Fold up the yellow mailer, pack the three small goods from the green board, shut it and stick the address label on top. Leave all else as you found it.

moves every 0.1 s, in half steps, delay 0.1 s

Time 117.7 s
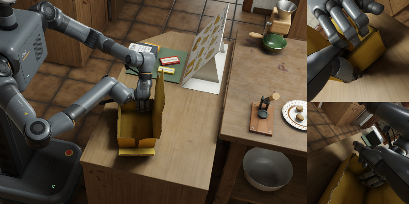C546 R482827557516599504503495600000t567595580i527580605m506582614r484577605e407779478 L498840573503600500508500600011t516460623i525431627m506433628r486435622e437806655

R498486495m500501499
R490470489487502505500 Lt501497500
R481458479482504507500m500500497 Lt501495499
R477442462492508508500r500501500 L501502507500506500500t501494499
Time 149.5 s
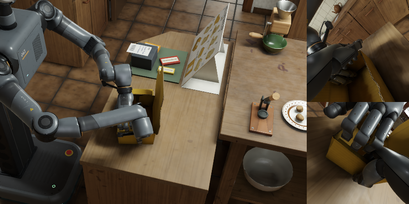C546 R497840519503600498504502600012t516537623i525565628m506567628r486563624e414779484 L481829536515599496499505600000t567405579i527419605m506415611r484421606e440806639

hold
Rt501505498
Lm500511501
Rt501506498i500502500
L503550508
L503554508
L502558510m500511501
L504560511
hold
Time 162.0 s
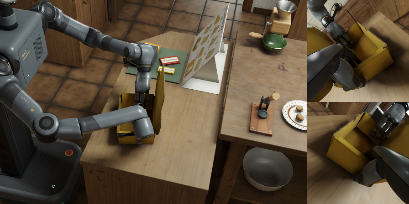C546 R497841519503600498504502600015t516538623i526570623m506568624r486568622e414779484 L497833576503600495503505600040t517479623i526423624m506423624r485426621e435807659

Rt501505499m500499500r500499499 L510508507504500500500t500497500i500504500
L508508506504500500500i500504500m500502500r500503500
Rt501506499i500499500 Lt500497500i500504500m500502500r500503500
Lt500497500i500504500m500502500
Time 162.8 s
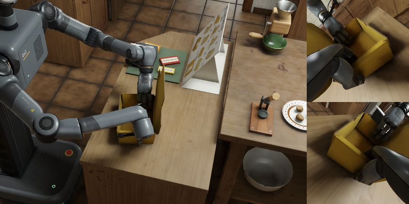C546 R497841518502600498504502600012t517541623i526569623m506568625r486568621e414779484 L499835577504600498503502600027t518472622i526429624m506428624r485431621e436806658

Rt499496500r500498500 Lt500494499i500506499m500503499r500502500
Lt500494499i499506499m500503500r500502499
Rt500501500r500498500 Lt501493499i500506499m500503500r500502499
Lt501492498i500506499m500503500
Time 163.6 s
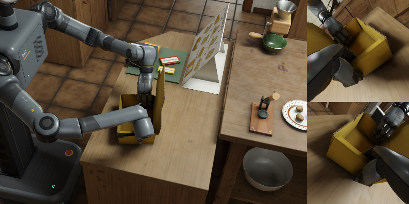C546 R498841518503600498504502600013t516538624i525568623m506567624r486566621e414779484 L500835578504600498503502600010t517463621i525437624m506436624r486434620e436806658

R494498499t501505499r500501500 L497500501t501489496
R494498499503500499500t502508498i500499500m500499500 L499500502503500499500t502488496i499508498m500503499
R497498501t502510497i500499500r500499500 L500502500t502488496i499509498m500504499r500501500
Rt502510497m500499500 L500506500t502487495i499510497m500505499
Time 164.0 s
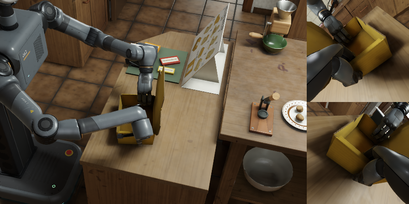C546 R497841518503600499504501600013t517538624i526569623m506568625r486568621e413779483 L499836578503600500503500600005t517460621i525439623m506439623r486435620e436806658

L498510499t502485494i499510496r500501500
L498516499t503483493i499511496m500505498r500501500
L500520500t503482493m500505498r500502500
L500524500t503481492i499511496m500505498
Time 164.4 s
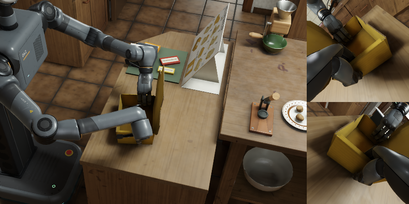C546 R496841518503600499504501600011t517540623i525568623m506568625r486567621e412779483 L499836578504600499503500600004t517461621i525441623m506440623r486436620e436806658

L500528500501500503500t503480492i499512496r500502500
hold
Lt504479491i499513495m500506498r500502500
Lt504478490i499514495r500502500
hold
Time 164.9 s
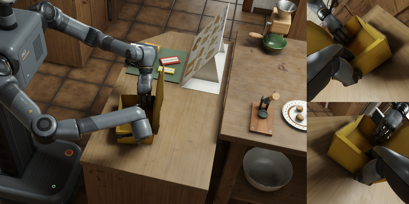C546 R496841518504600499504501600011t517540623i525568623m506568625r486567621e413779483 L499836578505600499503501600003t516461621i525441623m506440623r486439620e435806658

Lt504476489i499514494m500507498r500503499
hold
Rt500498500 Lt504474488i499515494r500503499
Rt500499500 Lt504477490i499513495m500506498
Ri500501500m500501500 Lt503482493i499510496m500504498r500502500
Rr500501500 Lt503486495i499508497m500503499r500501500
Rt500501499i500502500m500502500r500503500 Lt502489496i499507498
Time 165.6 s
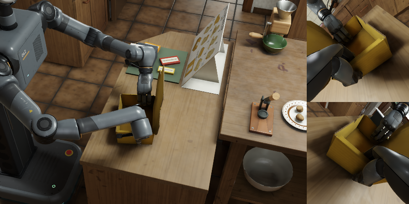C546 R496841519504600499504500600015t517537624i526568623m506568625r486567621e413779483 L499836578505600499503501600003t516461621i525441623m506441623r486440620e435806658

Rt500500499i500503500m500503500r500503500 Lt502490497i500506499m500502500
Rt500496500i500505501m500505500r500505500 Lt502491498
Rt500482500i501513501m500510499r499509500 Lt502492497i500505498
Rt500477500i501514501m500514499r499512500 Lt502492497
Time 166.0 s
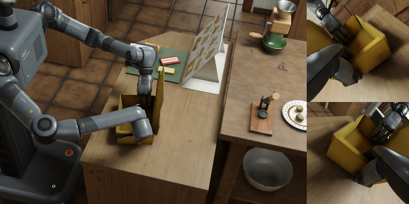C546 R496841519503600499504500600020t517536623i526572624m506572625r485571621e413779483 L499838578504600499503501600004t516462622i525441624m506440623r486440620e435807658

Rt500484500m500513499
Ri500503500 Lt501493498
Rt500499500i500499500m500499500 Li500504499
Rm500494501r500501500 Lm500502499
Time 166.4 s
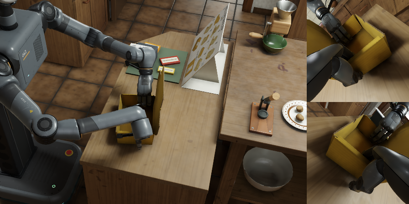C546 R497840519503600499504500600054t517516624i527586625m506586624r484582621e413779483 L499838578504600499503501600005t517462621i525441623m506440624r486440620e435807658

Rm500492501
Rm500493500r500500501 Lm500501500
Ri500499500m500494500r500498500
Ri500497500m500495499r500496500
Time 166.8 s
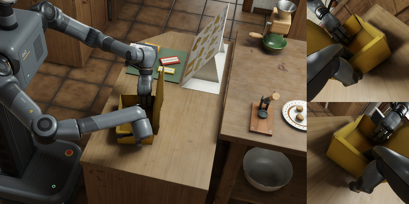C546 R497841518503600499504500600051t517515624i527585625m506581625r484583621e413779483 L499838578504600499503500600005t516462621i525441623m506440623r486440620e435807658

Ri500496500r500495500
Ri500496500
Ri500496500
hold
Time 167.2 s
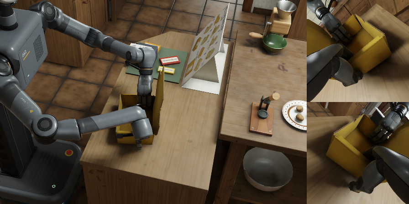C546 R497841518503600499504500600048t517515624i527581625m506578624r485579621e413779483 L499838578504600499503500600005t516462621i525441623m506440624r486440620e435807658

hold
Lm500503499r500500501
hold
Rm500499500
Lr500503499
hold
R500496500
R500488500
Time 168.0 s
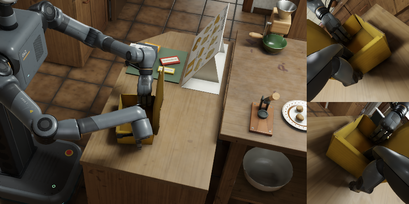C546 R497841519503600499504500600046t517516624i526579625m506578624r485578621e413779483 L499838578504600499503500600005t516462621i525441623m506440624r486440621e435807658

R503470499m500499500
R503448499m500500499
R500428500m500501500
R497418501
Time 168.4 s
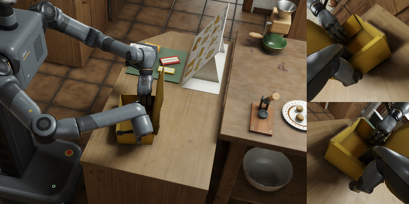C546 R497834518503600499504500600046t517516624i526579625m506578624r485578621e412777482 L499838578504600499503500600005t516462621i525441623m506440624r486440621e435807658

R482424523499502497500e483468473
R461438551498506495500
R445466572498506495500 L499510502
R441492586499504493500
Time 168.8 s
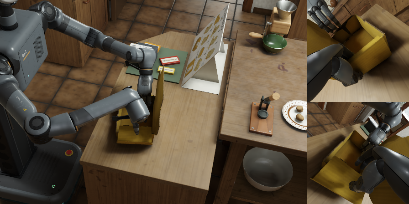C546 R492818524506600498506501600046t517516624i526578625m506578624r485578621e408770476 L499838578504600499503500600005t516462622i525441623m506440624r486440621e435807658

R443508591497504492500
R445512587497504492500
R464508559
R486504522
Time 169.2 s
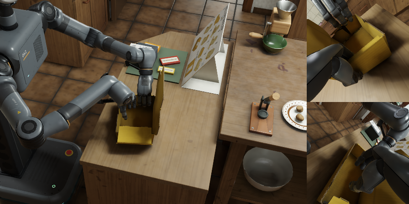C546 R480817543512599495510504599046t517516624i526578625m506578624r485578621e403772472 L499838578504600499503500600005t516462622i525441623m506440624r486440621e435807658

hold
hold
hold
R502500501
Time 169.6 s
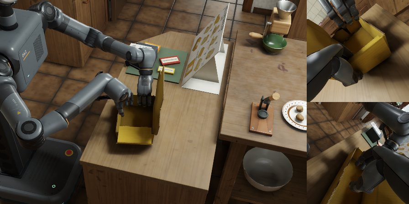C546 R478818546512599495510503599046t517516624i526578625m506578624r485578621e403772472 L499838578504600499503500600005t516462622i525441623m506440624r486440621e435807658

hold
R504500500
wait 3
Rt502501500i500502500
Rt524513500i501512500m500508502r500503500
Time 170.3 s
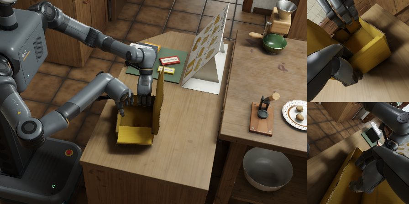C546 R478818546512599496510503599046t517516624i526578625m506578624r485578621e403772472 L499838578504600499503500600005t516462622i525441623m506440624r486440621e435807658

Rt547534489i504540491m500528503r499515501
Rt550555472i505550482m500551494r497534497
Rt526565458i505547474m500559478r495550486
Rt493557461i503525481m500542476r495546478
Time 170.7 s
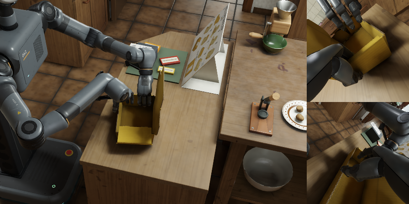C546 R478818546512599496510503599049t554536619i529606621m506598628r484588622e403772472 L499838578504600499503500600005t516462622i525441623m506440624r486440621e435807658

Rt483534477i501510490m500521484r497526483
Rt488513492i500501498
Rt496502499i499488508m500495504r500500499
Rt501499501i496465514m500472515r502485509
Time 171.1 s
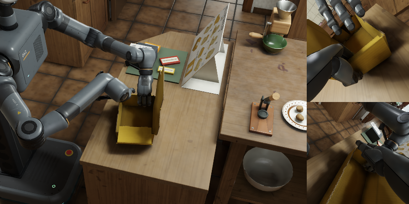C546 R478818546512599496510503599028t561601575i533640599m506651604r479639602e403772472 L499838578504600499503500600005t516462622i525441623m506440624r486440621e435807658

Rt504496502i495451506m500449512r504462512
Rt506494504i496458496m500447501r504452505
Rt505495503i498478494r503461496
Ri499492497m500487496r502477492
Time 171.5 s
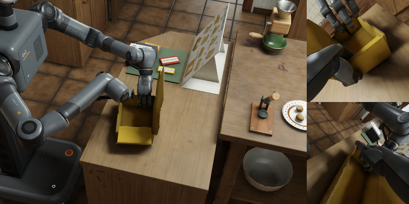C546 R478818546512599496510503599000t564598577i528590609m506600617r482602614e403772472 L499838578504600499503500600005t516462622i525441623m506440624r486440621e435807658

Ri500497499m500494497
hold
R504504515i500499499m500498498 Lt502494498
R514514554500498500500e532506527 L499508502i500503499
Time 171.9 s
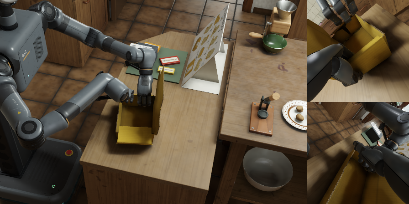C546 R478818546512599496510503599000t567595579i527582605m506586612r484579606e403772472 L499838578504600499503500600005t516462622i525441623m506440624r486440621e435807658

R520528580500496500500e545512541 L499506502t502494499
R519538573 Li500503500r500501500
R512536549500498500500 Lt502494499
R506518522
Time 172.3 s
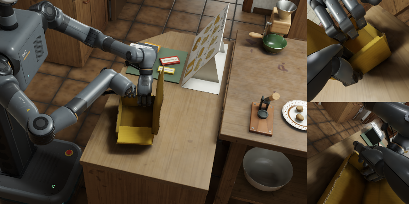C546 R482823559511599496508503600000t567595579i527581605m506585611r484579606e411775480 L499838578504600499503500600005t517462622i525440624m506440624r486440621e435807658

R502506505 Lt501494498i500504499m500503499r500502499
hold
hold
hold
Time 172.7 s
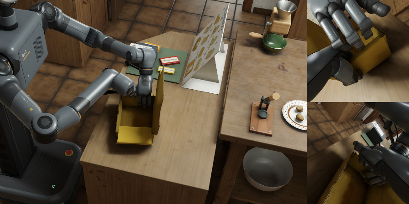C546 R482825562512599496507503600000t567595579i527581605m506585611r484579606e413776482 L499838578504600500503500600005t517462622i525441624m506440624r486440621e435807658

hold
R499500497
hold
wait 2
R500506500500502500500
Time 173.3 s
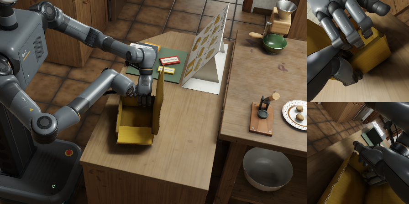C546 R482825562512599496507503600000t567595579i527581605m506585611r484579606e412776481 L499838578504600500503500600005t517462622i525441624m506440624r486440621e435807658

R498512499
R499514497500502500500
R499514497
R500518496
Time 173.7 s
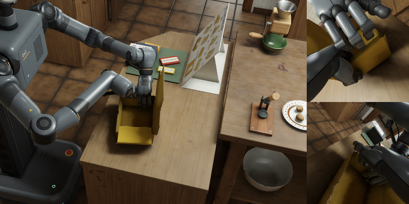C546 R482827562512599496508503600000t567595579i527581605m506585610r484579606e412777481 L499838578504600500503500600005t517462622i525441624m506440624r486440621e435807658

R500520496
R502520496m500499501
hold
Rm500498502
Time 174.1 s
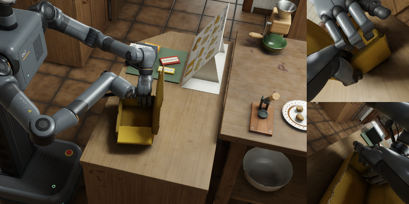C546 R482827561513599499509500600000t567595579i527581605m506586610r484579606e411778481 L499838578504600500503500600005t516462622i525441624m506440624r486440621e435807658

hold
hold
R500524496m500497502 L500508500
R501530494 L500510500
R501534494
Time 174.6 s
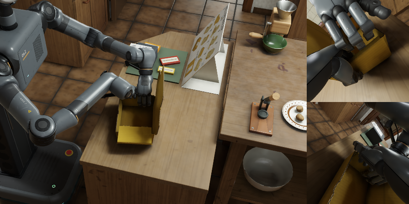C546 R482828561514599499508499600000t567595579i527581605m506586610r484579606e411778481 L499838578504600500503500600005t516462622i525441624m506440624r486440621e435807658

R501538492 L502512501
R501542492 L502512501
R501544492m500496502 L502514501
hold
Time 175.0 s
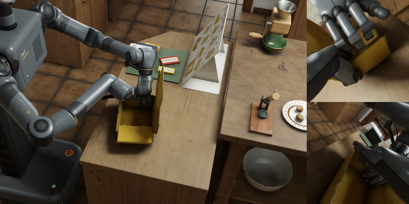C546 R482828561515599502508497600000t567595579i527581605m506587610r484579606e410779480 L499839578504600500503500600005t516462622i525441624m506440624r486440621e435807658

R501542492m500494503 L502512501
Rm500493503 Lt502493498r500501500
Rm500492503
R501542494 L502512501
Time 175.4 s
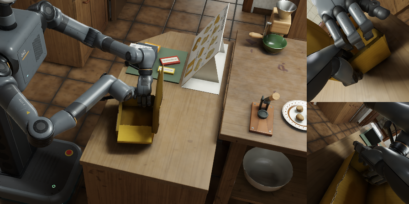C546 R482828561515599503508496600000t567595579i527581605m506588611r484579606e409780480 L499839578504600500503500600005t516462622i525441624m506440624r486440621e435807658

R501546492m500491502
R499552491m500491502 L502514501
hold
Rm500490502
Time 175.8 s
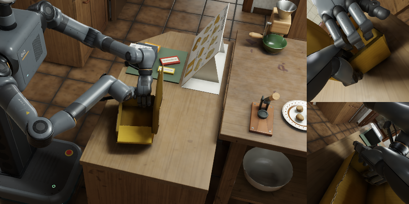C546 R482829561516599504508495600000t567595579i527581605m506586611r484579606e409780480 L499839578505600500503500600005t516462622i525441624m506440624r486440621e435807658

hold
hold
R500530496m500490502 L502510501
R501512498m500489502 L502506501
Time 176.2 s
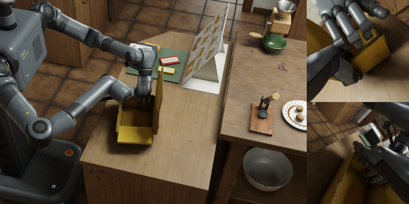C546 R482829561516599504509495600000t567595579i527581605m506586611r484579606e409780480 L499839578505600500503500600005t516462622i525441624m506440624r486440621e435807658

R505488504
R502462505m500498500
R498472504m500507499 L499504502
Rm500509498
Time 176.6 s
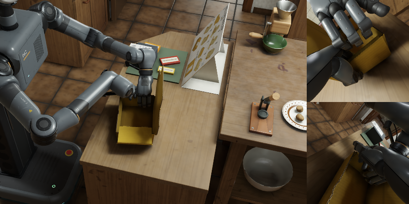C546 R482826561512599497509502600000t567595579i527581605m506575612r484579606e411778481 L499839578504600500503500600005t517463622i525441624m506441624r486440621e435807658

hold
Rm500504499
R498500499
R496492498
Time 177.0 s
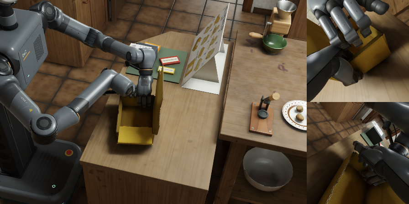C546 R482825561512599496509503600000t567595579i527581605m506584611r484579606e412777481 L499839578504600500503500600005t517463622i525441624m506441624r486440621e435807658

R492482499
R488472497
R490466489
R498458458504500502500e482474475
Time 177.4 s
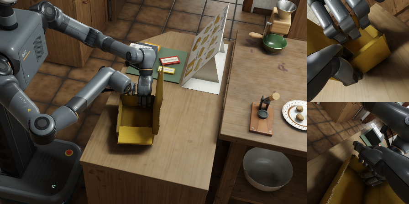C546 R480820561512599496509503600000t567595579i527581605m506585611r484579606e411775480 L499839578504600500503500600005t517463622i525441624m506441624r486440621e435807658

R509452428507500503500
R514450412510500502500
R515456410510498502500
R516468407509498504500 Lt500493498i500504499m500501500
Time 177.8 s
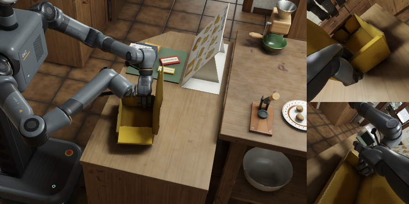C546 R481810545511599501508498600000t567595579i527581605m506585611r484579606e406770474 L499839578504600500503500600005t517463622i525441624m506441624r486440621e435807658

R520478404509500504500
R523486401509500504500
R521492400509498504500
R521494400509498504500e499490497
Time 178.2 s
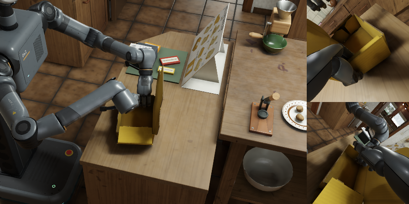C546 R485806527510599508508491599000t567595579i527581605m506585611r484579606e401769470 L499839578504600500503500600005t516463622i525441624m506440624r486440621e435807658

R520496408507500503500
R513498445504500502500
R505500483
hold
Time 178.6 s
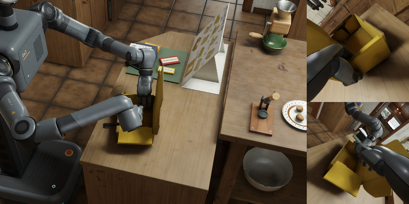C546 R489804509508599514507485599000t567595579i527581605m506585611r484579606e401768470 L499839578504600500503500600005t516463622i525441624m506440624r486440621e435807658

hold
R500502500
hold
hold
R500502500
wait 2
R503502499
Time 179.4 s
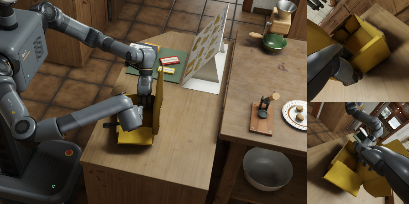C546 R489804509508599513507486599000t567595579i527581605m506585611r484579606e401768470 L499839578504600500503500600005t516463622i525441624m506440624r486440621e435807658

hold
Rt502497501i500501502
R500500500t511478514i500506511m500503503r500502502
Rt506447533i501515518m500509509r499508508
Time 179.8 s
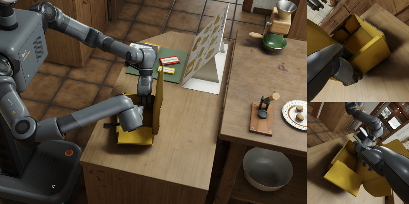C546 R489805509508599513507486599000t568593580i527582606m506585611r484579606e401768470 L499839578504600500503500600005t516463622i525441624m506440624r486440621e435807658

Rt478420542i501520515m500515512r499518513
Rt443415528m500514509r498520512
Rt446444511i500505502r499516506
Rt467471498i500503500m500507502
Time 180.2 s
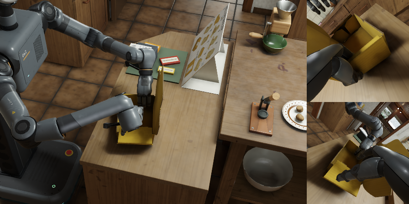C546 R489805509508599513507486599082t539505625i529604624m506602624r483600620e401768470 L499839578504600500503500600005t516463622i525441624m506440624r486440621e435807658

Rt488489497r500505500
hold
Rt498498499
hold
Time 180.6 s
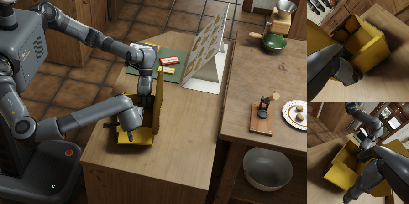C546 R489805509508599513507486599096t518487622i529606623m506607625r482607621e401768470 L499839578504600500503500600005t516463622i525441624m506440624r486440621e435807658

R502520494506498501500t499506502i499490502m500494500r501493500
R507552488518492503500t499512502i499485501m500489500r501488500
R509578484524490506500t500515502i499486501m500489500r501487500
R508588486518492503500i499490500m500489500r501487500
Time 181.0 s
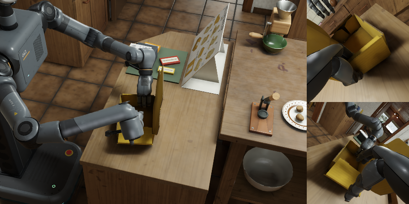C546 R489812508506597522504478597086t517494623i528593625m506599625r483597621e402771471 L499839578504600500503500600005t516463622i525441624m506440624r486440621e435807658

R504574495510496502500t500506500i499489500m500489500r501487500
R503542508500498500500i499491500m500488500r501489500
R504520521494500499500t500502498i500497500m500490500r500495500
R505506533492500499500t500508500i500498500m500495500r500497500e502496501
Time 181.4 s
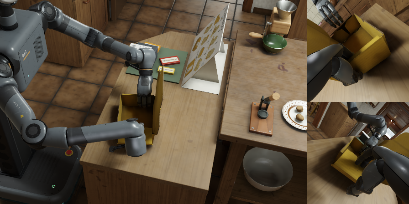C546 R490825508504596527501473596063t517503624i527581625m506585625r484582621e406778476 L499839578504600500503500600005t516462622i525441624m506440624r486440621e435807658

R507506540491500501500t500499500m500500499e504494502
R509512545489502500500t500503500i500495499m500498499
R510518543489502500500t500506500i499493500m500497500
R509524539489500500500t500510500i499493500m500496500
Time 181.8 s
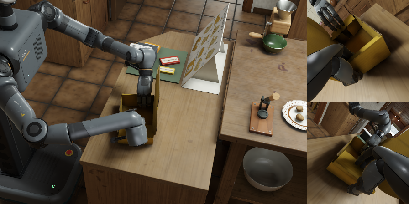C546 R491825517504598522502478598057t517507624i527580624m506581624r484581621e407778477 L499839578504600500503500600005t516462622i525441624m506440624r486440621e435807658

R509526530489500500500t500509500m500496500
R509526519487502501500t500508499i500497500 Lt502492497i500505498m500502499
R510528511t500501499i501506501m500502500
R510528507i501508501
